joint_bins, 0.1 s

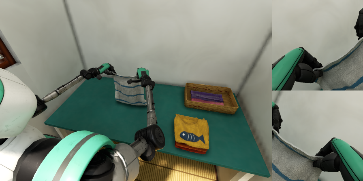R joints 51 19 -35 61 61 -24 -14, 735 -100 1113, 53 39 -76, 73 24 64, 0, tips 13 40 126, 19 54 126, 4 52 127, -13 47 122, -27 49 110. L joints 54 21 -43 63 46 -20 5, 739 93 1114, 56 -32 -76, -73 24 -64, 0, tips 15 -40 125, 25 -49 125, 3 -49 126, -12 -47 122, -27 -49 110. Torso joints 396. Base. Camera -52 -361 1651, 74 26 -62, 31 -95 -4

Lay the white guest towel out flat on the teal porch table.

124 129 128 131 126 129 129 0 128 128 128 128 128 128 128 128 128 128 128 128 128 128 128 124 129 129 132 125 129 130 0 128 128 128 128 128 128 128 128 128 128 128 128 128 128 128 128 128 128 128
